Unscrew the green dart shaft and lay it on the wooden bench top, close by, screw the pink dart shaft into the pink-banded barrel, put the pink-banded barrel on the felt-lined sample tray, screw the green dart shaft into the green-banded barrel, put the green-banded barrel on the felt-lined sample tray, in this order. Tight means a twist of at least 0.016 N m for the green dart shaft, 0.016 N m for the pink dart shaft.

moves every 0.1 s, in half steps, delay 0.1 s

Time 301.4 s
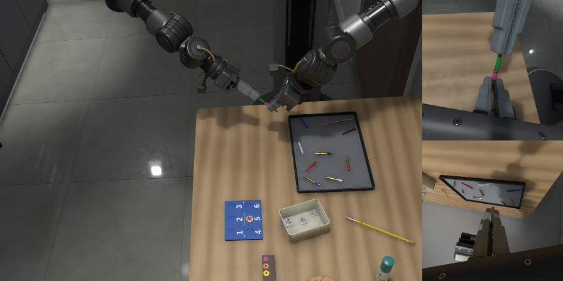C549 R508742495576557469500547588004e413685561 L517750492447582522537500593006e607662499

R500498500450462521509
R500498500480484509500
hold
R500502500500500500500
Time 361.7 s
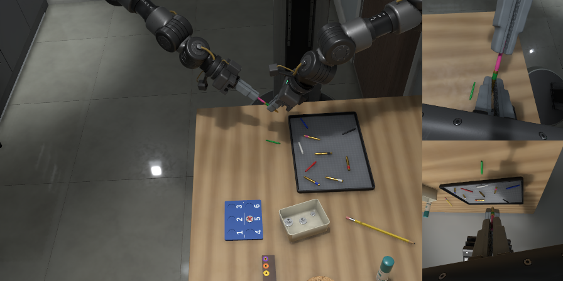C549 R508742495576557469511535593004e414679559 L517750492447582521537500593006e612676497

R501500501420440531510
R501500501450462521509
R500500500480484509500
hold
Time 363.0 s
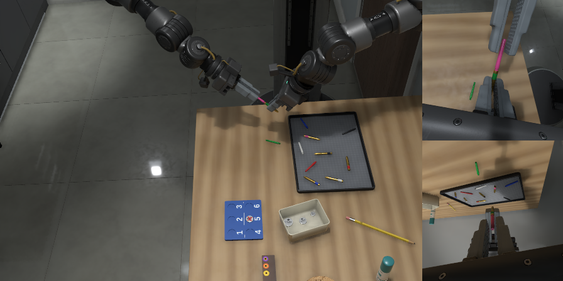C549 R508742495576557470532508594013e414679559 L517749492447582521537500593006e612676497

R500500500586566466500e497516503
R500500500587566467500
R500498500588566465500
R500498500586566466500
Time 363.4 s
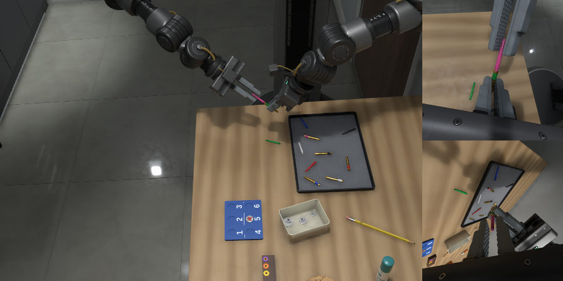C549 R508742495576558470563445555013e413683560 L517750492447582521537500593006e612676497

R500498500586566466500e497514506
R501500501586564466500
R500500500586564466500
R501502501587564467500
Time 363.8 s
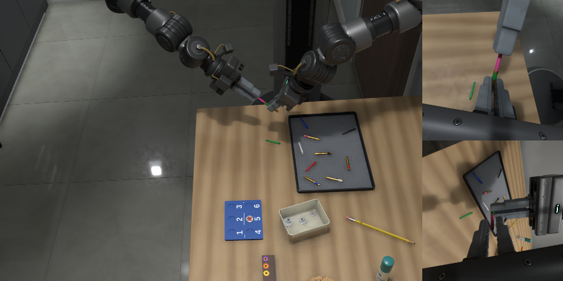C549 R508742495576557469553418479013e413687561 L517750492447582521537500593006e612676497

R500500500588566465500e501508499
R500500500586564466500
R500498500587566467500
R501498501588566465500
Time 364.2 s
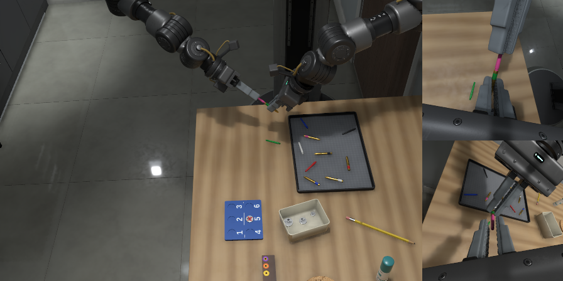C549 R508742495576557469509444418013e413690562 L517750492447582521537500593006e612676497

R501500501587566464500
R500500500586564466500
R500500500587564467500e501512501
R500500500586564466500
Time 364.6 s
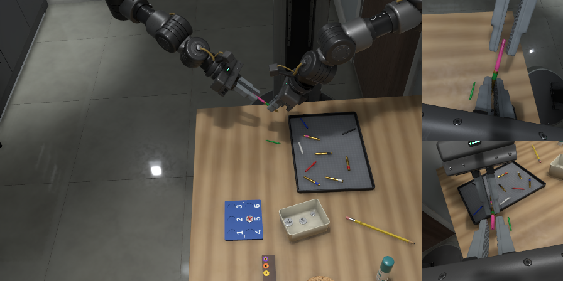C549 R508742495576557469458508410013e413694563 L517750492447582521537500593006e612676497

R500500500586564466500
R500498500586564466500e501512501
R500500500580560469500
R500500500552538480500
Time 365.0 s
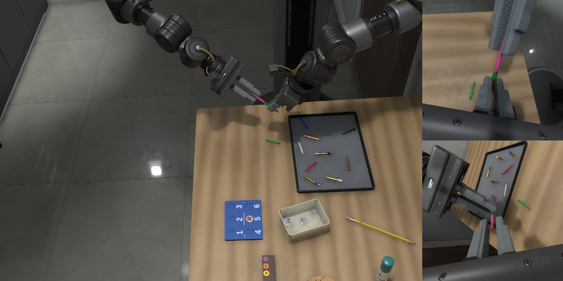C549 R508742495576557470435565461013e413697563 L517750492447582521537500593006e612676497

R501500501521514492500
hold
R500500500500500500487
hold
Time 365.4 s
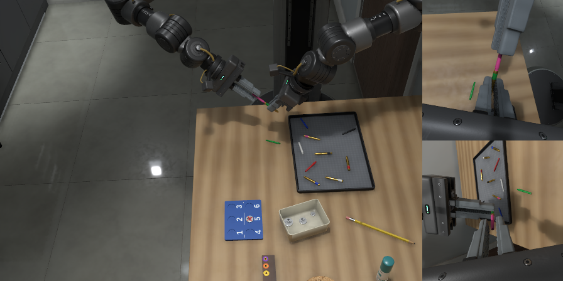C549 R508742495576558470437577489013e413698563 L517750492447582521537500593006e612676497

hold
hold
hold
hold
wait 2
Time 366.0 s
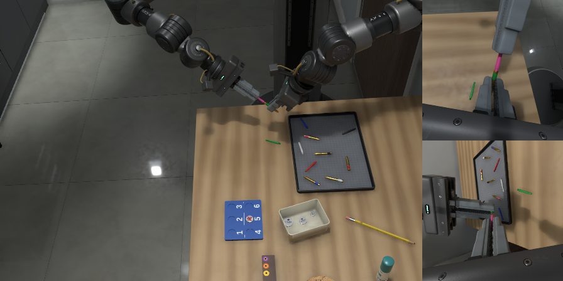C549 R508742495576557470437577489004e413698563 L517750492447582521537500593006e612676497

R500500500493496502500
R500500500464474515500
R501500501433450527500
R501500501417438532500e498480496
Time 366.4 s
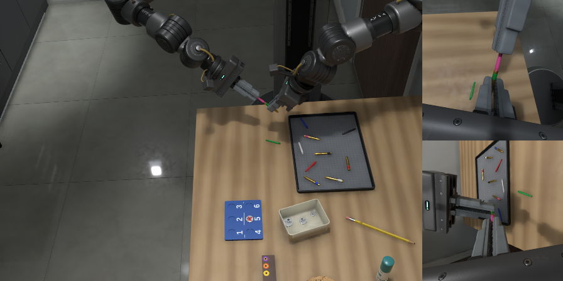C549 R508742495576557470436572475004e413698563 L517750492447582521537500593006e612676497

R500500500413434533500
R500498500414436534500
R500498500413436536500
R501500501412434535500
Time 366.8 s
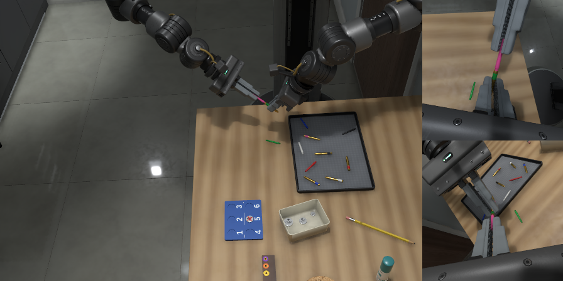C549 R508742495576557470450523417004e413694562 L517750492447582521537500593006e612676497

R501500501413434533500
R500500500414436534500e500476494
R500500500414436534500
R500498500414436534500
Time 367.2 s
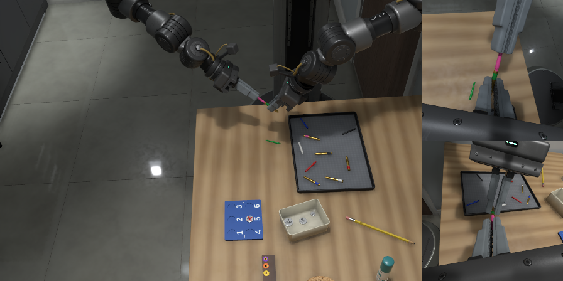C549 R508742495576557470497456410004e413691562 L517750492447582521537500593006e612676497

R501498501414436534500
R501500501413436533500
R500500500413436533500
R500500500414434534500e503480494
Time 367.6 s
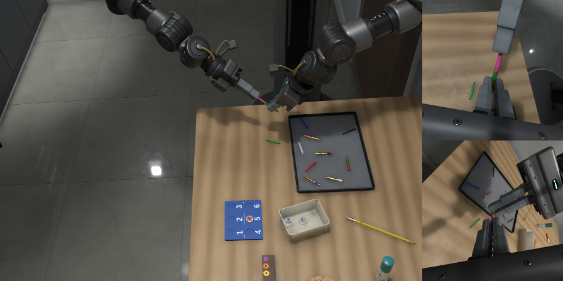C549 R508742495576557469546419463004e413687561 L517750492447582521537500593006e612676497

R500500500414434534500
R501500501414436534500
R501500501413436533500e503480494
R500500500414434534500
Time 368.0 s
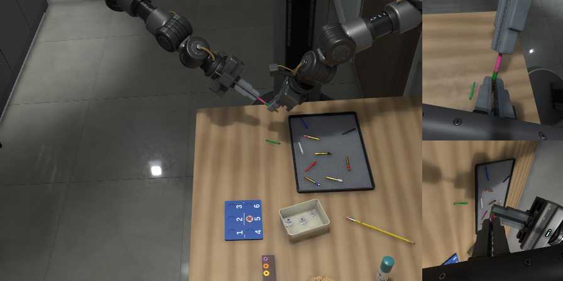C549 R508742495576557469565435539004e413684561 L517750492447582521537500593006e612676497

R500500500414434534500
R500500500414434534500
R500500500413436533500
R500500500412434535500
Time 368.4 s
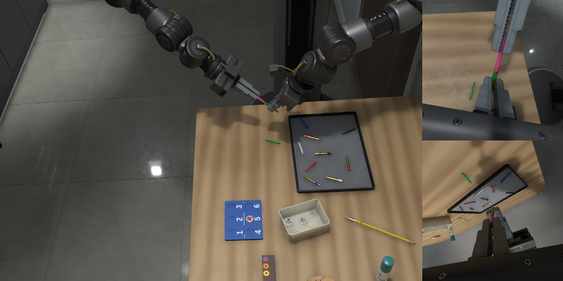C549 R508742495576558470542493591004e414680559 L517750492447582521537500593006e612676497

R501500501414436534500e503480494
R500500500414436534500
R500500500420440531500
R500498500448460520500
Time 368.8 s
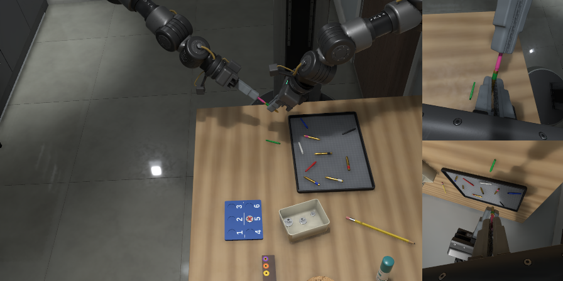C549 R508742495576557469492556583004e414677559 L517750492447582521537500593006e612676497

R499498501
R496498502497498503500
R496496502
R499496501500500500500
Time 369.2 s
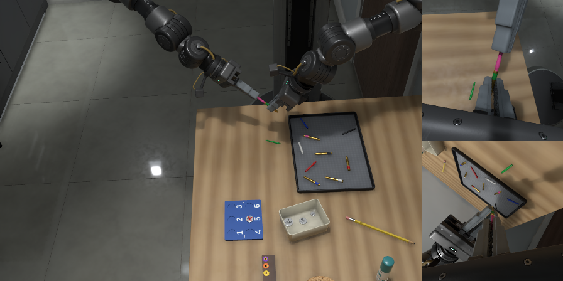C549 R507742496576557469473571565004e414675559 L517750492447582521537500593006e612676497

hold
hold
hold
L508506497
L520512494499500499500
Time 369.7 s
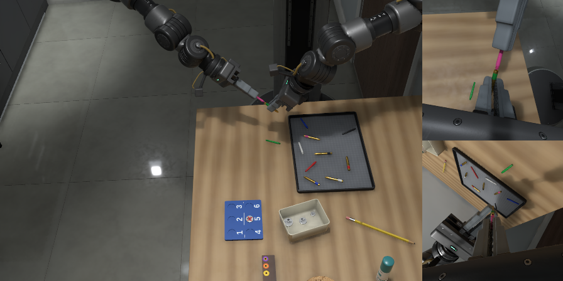C549 R507741496576557469473571565004e414675559 L517750492447582521537500593006e612676497

L537520494496500493500
R500500500 L552524492494502486500
L566526494491502478500
L572526497488502472500
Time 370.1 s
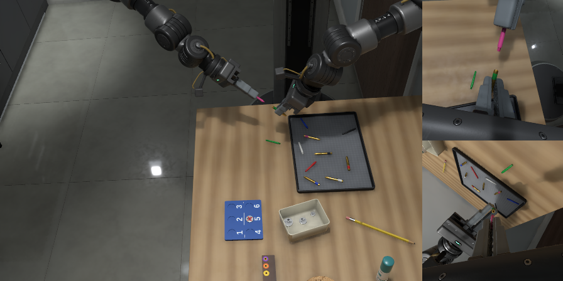C549 R507741496576557469473571565004e414675559 L524754490451585519538500593006e615676497

L579526498487502468500
L582528501488500466500
L581530502487500468500e494472503
L579534504485502466500
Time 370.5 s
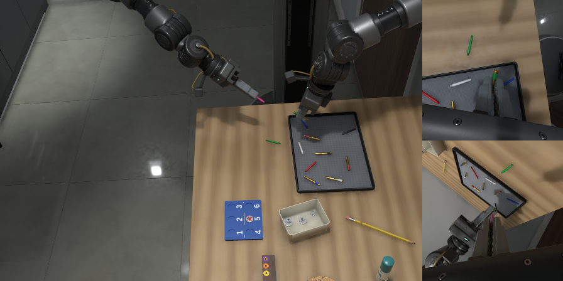C549 R507741496576557469473571565004e414675559 L541759490471595512538500592006e616671498

L568536504487502468500
L554540504488502469500
L535544503492502476500
L520544502495500485500
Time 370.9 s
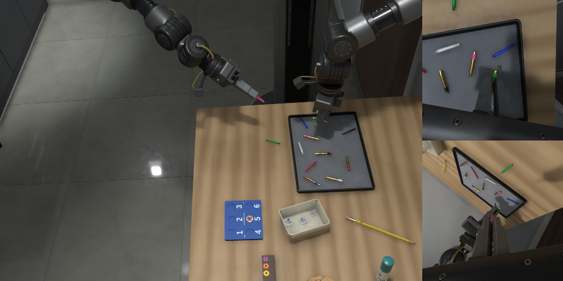C549 R507741496576557469473571565004e414675559 L555767490493600502540501592006e613668498

L510534501497500494500
L504524501
L500514500
L499510501500500500510
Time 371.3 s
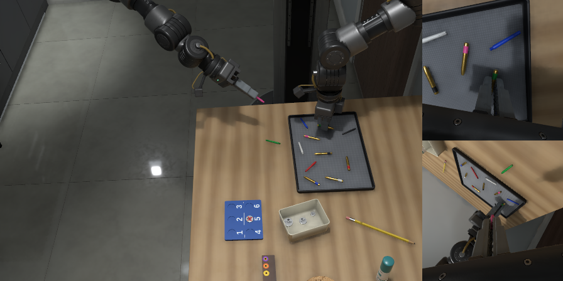C549 R507741496576557469473571565004e414675559 L558775491500600500540500592006e609673498

L499506501500500500507
L500502500
hold
hold
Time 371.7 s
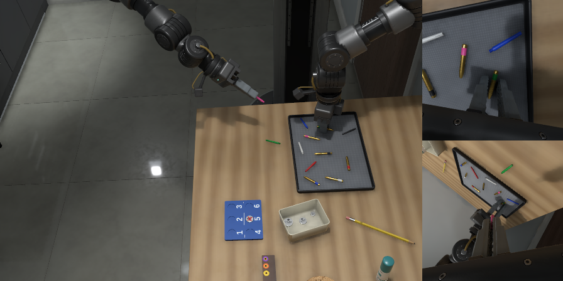C549 R507741496576557469473571565004e414675559 L558776491500600500540500592013e609674498

hold
hold
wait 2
L500488500
L499476499
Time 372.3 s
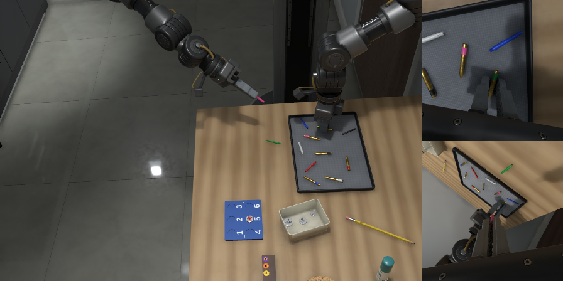C549 R507741496576557469473571565004e414675559 L558776491500600500540500592013e609674498

L488466492
L474462481500500500509
L460472470
L454486464
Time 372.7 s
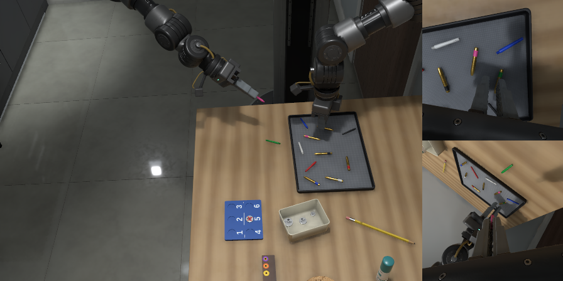C549 R507741496576557469473571565004e414675559 L554769488500600500540500592018e607669498

L460494470
L474494481
L488496492
hold
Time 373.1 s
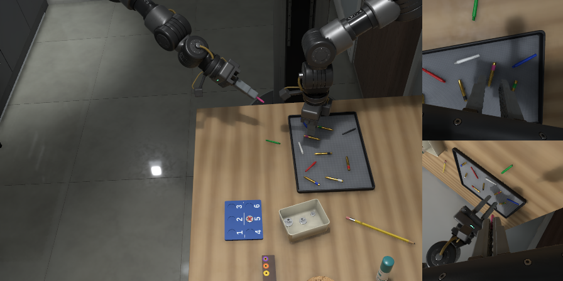C549 R507741496576557469473571565004e414675559 L547767482500600500540500592022e599669499

hold
hold
L500510500500500500492
L500520500
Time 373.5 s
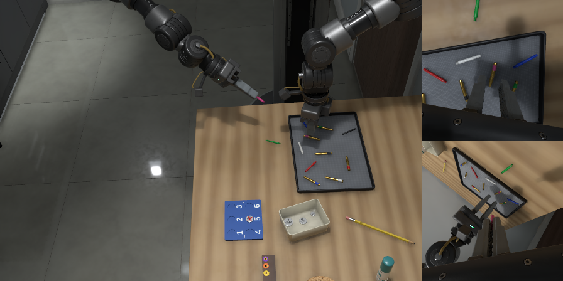C549 R507741496576557469473571565004e414675559 L547768482500600500540500592022e598669499

L500528500
L500532500
L500528500
L500520500
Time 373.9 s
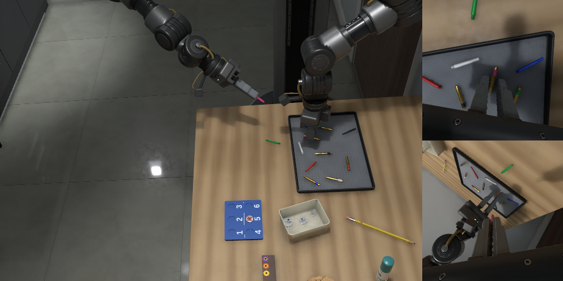C549 R507741496576557469473571565004e414675559 L547774482500600500540500592014e597673499

L500512500
L500508500
hold
hold
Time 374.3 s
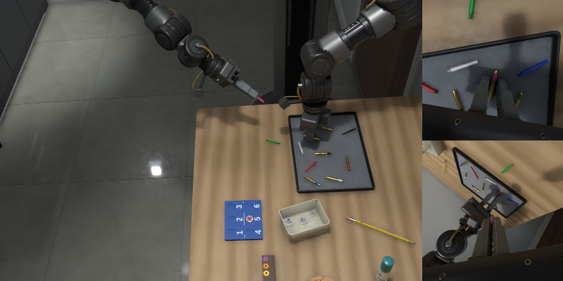C549 R507741496576557469473571565004e414675559 L547776482500600500540500592014e597675499

L501500501500500500486
hold
hold
hold
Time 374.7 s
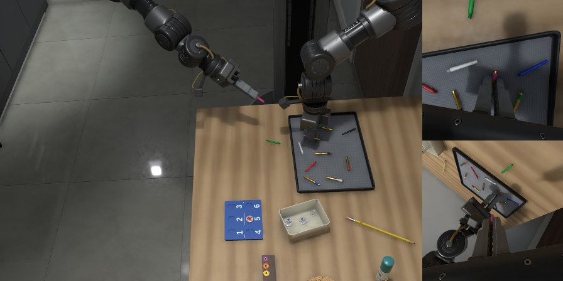C549 R507741496576557469473571565004e414675559 L547776482500600500540500592006e597675499

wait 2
L500490500
L500476500
L494460500503500506500
L487450505505500513500
